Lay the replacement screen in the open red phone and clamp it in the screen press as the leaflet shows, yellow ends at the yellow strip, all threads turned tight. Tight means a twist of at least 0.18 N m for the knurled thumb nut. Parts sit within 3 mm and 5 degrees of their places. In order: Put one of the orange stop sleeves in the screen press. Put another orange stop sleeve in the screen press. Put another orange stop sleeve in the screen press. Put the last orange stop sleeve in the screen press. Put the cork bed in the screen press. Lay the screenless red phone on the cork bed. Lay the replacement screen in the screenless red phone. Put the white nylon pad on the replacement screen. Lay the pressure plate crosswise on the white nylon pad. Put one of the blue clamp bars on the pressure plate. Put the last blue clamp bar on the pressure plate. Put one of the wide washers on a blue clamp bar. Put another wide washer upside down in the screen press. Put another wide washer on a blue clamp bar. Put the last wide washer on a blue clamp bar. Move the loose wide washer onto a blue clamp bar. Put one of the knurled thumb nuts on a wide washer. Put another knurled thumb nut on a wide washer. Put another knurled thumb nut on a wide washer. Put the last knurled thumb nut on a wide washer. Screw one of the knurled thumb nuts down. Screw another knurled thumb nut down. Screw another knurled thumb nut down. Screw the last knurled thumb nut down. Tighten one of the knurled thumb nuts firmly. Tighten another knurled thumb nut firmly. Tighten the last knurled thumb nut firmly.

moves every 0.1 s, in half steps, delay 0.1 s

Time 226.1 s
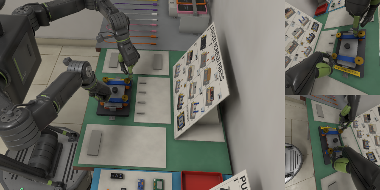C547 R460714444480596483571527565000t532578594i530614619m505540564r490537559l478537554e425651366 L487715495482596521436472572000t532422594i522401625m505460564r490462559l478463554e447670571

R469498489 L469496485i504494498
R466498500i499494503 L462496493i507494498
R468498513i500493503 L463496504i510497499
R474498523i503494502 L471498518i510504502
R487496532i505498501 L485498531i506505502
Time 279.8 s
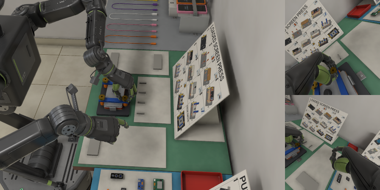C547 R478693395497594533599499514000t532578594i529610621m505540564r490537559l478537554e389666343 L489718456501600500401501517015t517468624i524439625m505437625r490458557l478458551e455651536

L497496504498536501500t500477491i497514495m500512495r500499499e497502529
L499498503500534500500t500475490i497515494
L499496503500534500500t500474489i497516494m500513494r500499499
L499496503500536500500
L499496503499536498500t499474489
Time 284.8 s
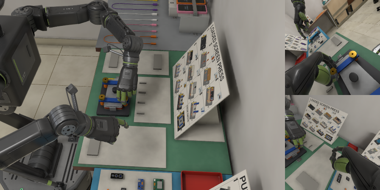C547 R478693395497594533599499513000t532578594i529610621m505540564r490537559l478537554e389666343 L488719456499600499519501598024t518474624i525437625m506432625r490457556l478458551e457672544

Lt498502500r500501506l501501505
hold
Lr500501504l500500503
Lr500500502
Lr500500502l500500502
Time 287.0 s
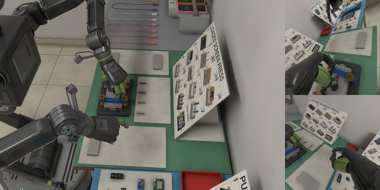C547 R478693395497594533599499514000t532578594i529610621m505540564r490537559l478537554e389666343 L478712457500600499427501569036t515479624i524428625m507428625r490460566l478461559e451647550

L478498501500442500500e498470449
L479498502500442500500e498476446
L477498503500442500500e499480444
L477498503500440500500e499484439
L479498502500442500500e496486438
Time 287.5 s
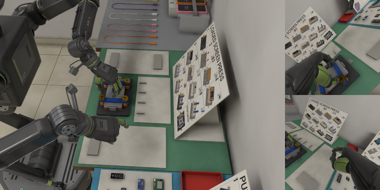C547 R478693395497594533599499514000t532578594i529610621m505540564r490537559l478537554e389666343 L471712458501600499401501515036t515479624i524428625m507428625r490460566l478461559e450640534

L478498501501442502500
L478500501501444502500
L480506501502450499500
L484514504502462499500
L490522503500476500500e510528476
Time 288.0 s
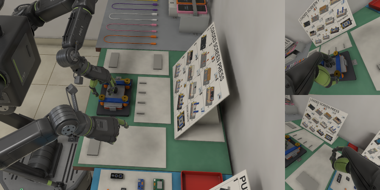C547 R478693395497594533599499513000t532578594i529610621m505540564r490537559l478537554e389666343 L467713457501600500406501467036t515479624i524428625m507428625r490460566l478461559e450639521

L495526503e519544492
L496520502500498500500e517540498
L498508501
hold
hold
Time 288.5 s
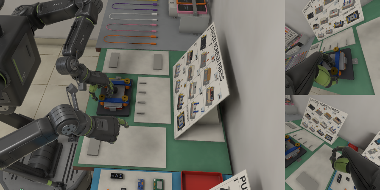C547 R478693395497594533599499514000t532578594i529610621m505540564r490537559l478537554e389665343 L466719458501600500410501457036t515479624i524428625m507428625r490460566l478461559e453647519

hold
L498498501t500495500i500504500m500505500
L497496499e504514498
Lt500495500i500504500m500505500
Lt500496500i500504500m500505500
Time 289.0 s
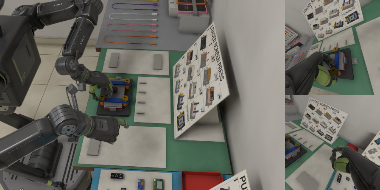C547 R478693395497594533599499514000t532578594i529610621m505540564r490537559l478537554e389666343 L465718457501600500410501457028t515475624i524431625m506432625r490460566l478461559e453648519

L498496501t500496500i500504500m500505500
Lt500496500i500504500m500505500
Lt500496500i500504500m500501500
Lt500501500i500504500
Lt500499499i499500500m500502499
Lt501488496i499504498m499507497r500500499l500500499
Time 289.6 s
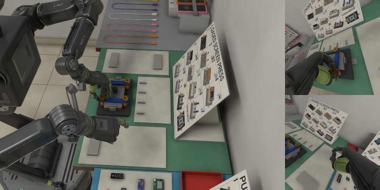C547 R478693395497594533599499514000t532578594i529610621m505540564r490537559l478537554e389666343 L465718457501600500410501457021t515472625i524436626m507436626r490460566l478461559e453648519

Lt502478493i499508497m499511496r500500497l501500497
Lt502478493i499510497m499511496
Lr500500497
Lr500500497l501500498
Lt502481494l500500498
L500496504r500500497l500500498
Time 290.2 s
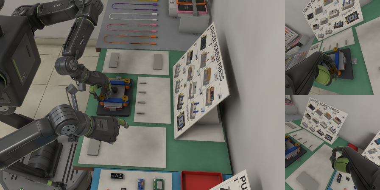C547 R478693395497594533599499513000t532578594i529610621m505540564r490537559l478537554e389666343 L465718457501600500410501457017t515469624i524438625m505438625r490460562l479461556e453648519

Lr500500497l500500498
hold
Lt502477492i498509497m500511495r500499497l500499498
Lt502474490i498511496m500512494
L497498504501508502500t502471489i498512496m500513494l500499498
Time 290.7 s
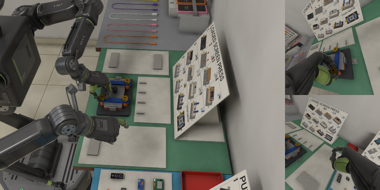C547 R478693395497594533599499513000t532578594i529610621m505540564r490537559l478537554e389666343 L465718457501600500410501457016t515470624i524438625m505438625r490460558l479460553e453648519

L497498504501522502500r500499499l500499499
L497496504500532500500t502472489
L497496504499534498500r499498499
L499498503500534500500
L499498503500536500500
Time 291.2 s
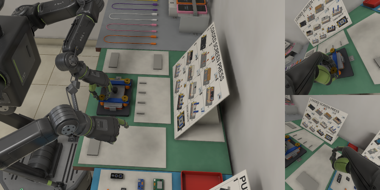C547 R478693395497594533599499514000t532578594i529610621m505540564r490537559l478537554e389666343 L465718457500600500401500483016t517469624i524438625m505438625r490458556l478459551e454648525

L499496503498536501500
L499498503498536501500e500498534
L499498503500536500500
L497496504499534498500
L499498503499534498500t499473489i497513495
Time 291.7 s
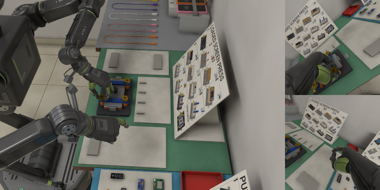C547 R478693395497594533599499514000t532578594i529610621m505540564r490537559l478537554e389666343 L465718457500600500401500514015t517469624i524438625m505438625r490457556l478459551e454648533

L499498503500536500500
L499496503500536500500
L499496503498536501500e496502534
L499496503498534501500
L497496504500534500500
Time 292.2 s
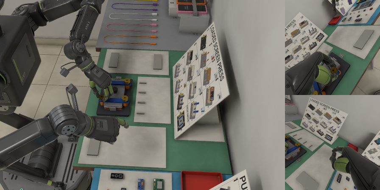C547 R478693395497594533599499514000t532578594i529610621m505540564r490537559l478537554e389666343 L465718457500600500411500546016t516469624i523437625m505438625r490457556l478459551e453650542

L497496504500536500500
L499496503500536500500
L499496503498534501500
L499496503498534501500
L499496503499536498500e494502519
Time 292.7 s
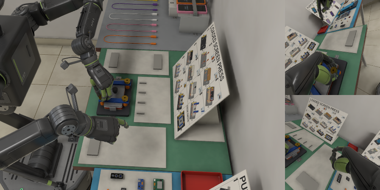C547 R478693395497594533599499514000t532578594i529610621m505540564r490537559l478537554e389666343 L465718458500600500431500572016t516468624i523437625m505438625r490457556l478459551e453652550

L499496503500536500500t498474489i498514495
L499496503500534500500
L499496503498534501500
L499496503498536501500
L499496503498536501500
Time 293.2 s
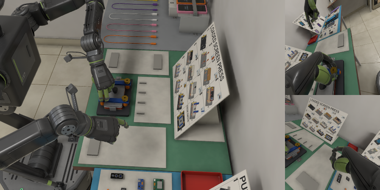C547 R478693395497594533599499514000t532578594i529610621m505540564r490537559l478537554e389666343 L465718458500600500459500591015t515468624i524437625m505438625r490457556l478459551e452654555

L499496503500536500500e502512504
L499496503500534500500
L499496503500534500500
L499496503498536501500
L499496503498536501500
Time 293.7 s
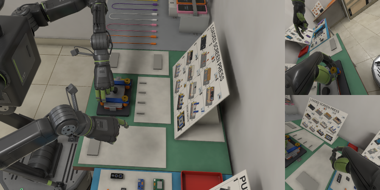C547 R478693395497594533599499514000t532578594i529610621m505540564r490537559l478537554e389666343 L465718458500600500495500600015t514468624i524437625m505437625r490457556l478459551e453661556

L499494503500536500500
L500494500500536500500
L500496500500534500500e508518482
L498494501499534498500
L498494501500536500500
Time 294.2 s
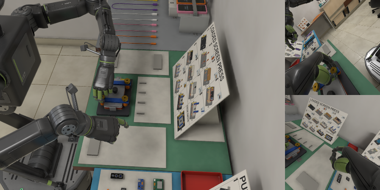C547 R478693395497594533599499514000t532578594i529610621m505540564r490537559l478537554e389666343 L465718458500600500525500597016t514468624i524437625m505437625r490457556l478459551e454667554

L500496500500536500500
L500494500500534500500
L498494501500534500500
L500494500500536500500e505504472
L500494500500536500500
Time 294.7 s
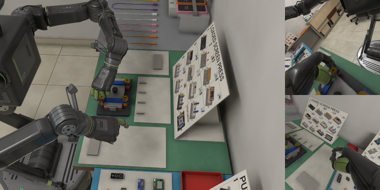C547 R478693395497594533599499514000t532578594i529610621m505540564r490537559l478537554e389666343 L465719458499600500556501583016t514468624i524437625m505437625r490457556l478459551e456672547

L500494500499534498500
L498494501499534498500
L500494500500534500500
L500494500502536499500
L498494501501536497500e502494465
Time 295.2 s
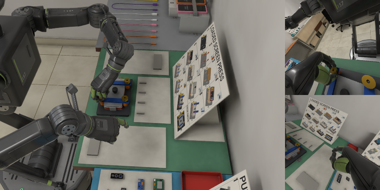C547 R478693395497594533599499513000t532578594i529610621m505540564r490537559l478537554e389666343 L466719458499600500580501560015t514468624i524437625m505437625r490457556l478459551e458674539

L498494501500526500500
L498494501500512500500
hold
L498494501
hold
Lt500487496i498508498m500508497
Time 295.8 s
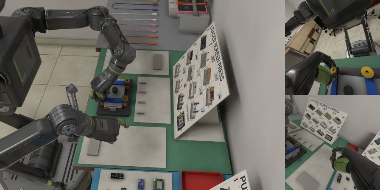C547 R478693395497594533599499514000t532578594i529610621m505540564r490537559l478537554e389667343 L466718458500600500588501547016t514468624i524437625m505437625r490457556l478459551e458674533

Lt499500500i500501500m500501500
Lt500502500i500498500m500498500
Lt500504500i500496500m500496500
Lt500509500i500491500m500491500r500501502l500501502
Li500490500m501492500r501503503l500501504
Li500496500r500502506l500501503
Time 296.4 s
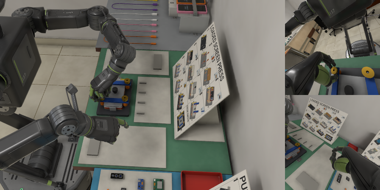C547 R478693395497594533599499513000t532578594i529610621m505540564r490537559l478537554e389667343 L466718458500600499588500547030t514475624i524430625m505430626r490458557l478459552e458673533

Lm501499499r500501504l501501505
Ll501501504
Lr500500502l501501504
Lt501500500r500500502l500500502
Lr500500502
L499500503500490500500r500500502
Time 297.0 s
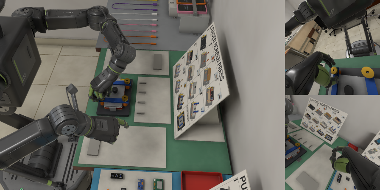C547 R478693395497594533599499514000t532578594i529610621m505540564r490537559l478537554e389667343 L466718458500600500588500547036t515479624i524428625m506428625r490460564l478461559e458673533

L500500504500472500500r500500502
L498500505500458500500
L497498504498448501500
L496498502498440501500e492486552
L498498501500440500500
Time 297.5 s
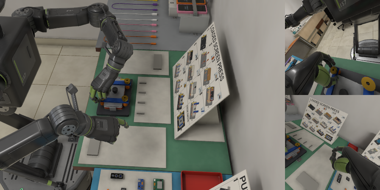C547 R478693395497594533599499514000t532578594i529610621m505540564r490537559l478537554e389667343 L466718458499600499567501575036t515479624i524428625m506428625r490460566l478461559e457672545

L498498501500440500500
L498498501500440500500
L496498502500440500500e486466537
L496498502499440498500
L496498502500440500500
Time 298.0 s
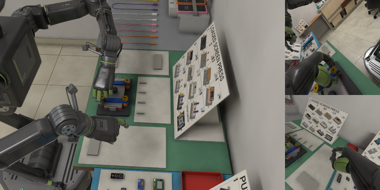C547 R478693395497594533599499514000t532578594i529610621m505540564r490537559l478537554e389666343 L466718458500600500521500598036t515479624i524428625m506428625r490460566l478461559e454666553

L498498501498438501500e485440506
L498498501500438500500
L496496502500440500500
L496496502500440500500
L499498503500438500500
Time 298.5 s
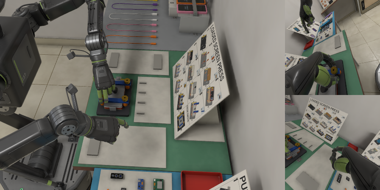C547 R478693395497594533599499514000t532578594i529610621m505540564r490537559l478537554e389667343 L465718458500600500464500593036t515479624i524428625m506428625r490460566l478461559e450651554

L500498500500438500500
L500498500500440500500
L498498501500440500500
L498498501500438500500
L496498502500440500500
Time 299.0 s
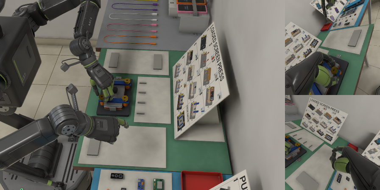C547 R478693395497594533599499514000t532578594i529610621m505540564r490537559l478537554e389667343 L466718458500600500419500558036t515479624i524428625m506428625r490460566l478461559e451646546

L498498501500440500500e502484440
L498498501500440500500
L498498501502440499500
L496498502500440500500
L498498501500440500500e495496439
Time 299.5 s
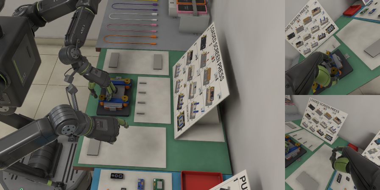C547 R478693395497594533599499514000t532578594i529610621m505540564r490537559l478537554e389666343 L465718457500600500400500504036t515479624i524428625m506428625r490460566l478461559e452643530

L498498501500444500500
L498496501502452499500
L498498501500468500500e504516473
L498498501500486500500
hold
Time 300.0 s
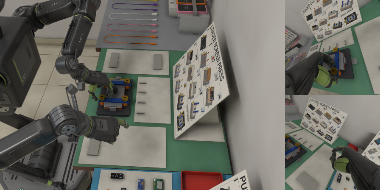C547 R478693395497594533599499513000t532578594i529610621m505540564r490537559l478537554e389666343 L465718457500600500409500458036t515479624i524428625m506428625r490460566l478461559e451645518

hold
hold
Lt500495500i500505500m500504500
Le505514502
Li500505500m500504500
Lt500496500i500505500m500504500
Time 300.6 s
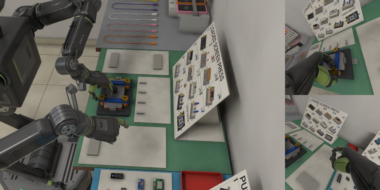C547 R478693395497594533599499514000t532578594i529610621m505540564r490537559l478537554e389667343 L465718457500600500410500457030t515476624i524431625m506431625r490460566l478461559e452646518

Li500505500m500504500
Lt500496500i500505500m500504500
Lt500496500i500505500m500504500
Lt500501500i500501500m500504500
Lt500495499i499504499m500502499
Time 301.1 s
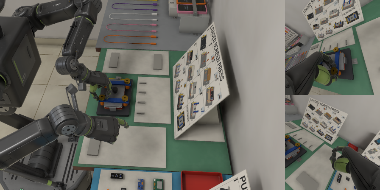C547 R478693395497594533599499514000t532578594i529610621m505540564r490537559l478537554e389667343 L465718457500600500410500457020t515472624i524438626m506437625r490460566l478461559e452647519

Lt501483495i498508497m500506497r500499498l501500498
Lt502478493i498511496m499508496r500500497
Lr500500497l501500497
Li498511496m500509496r500500497
Lm500509497r500500497l501500498
Lr500500497l500500498
hold
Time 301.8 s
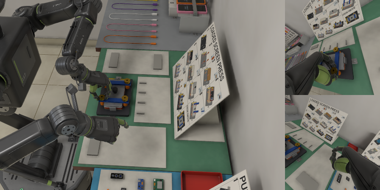C547 R478693395497594533599499513000t532578594i529610621m505540564r490537559l478537554e389667343 L465718457500600500410500457016t515470624i524439625m506438625r490460561l479461555e452647518

Lr500499497l500500498
hold
Lr500499498l500499498
hold
Lr500499498
Ll500499499
hold
L497498504500508500500r499498499l500499499
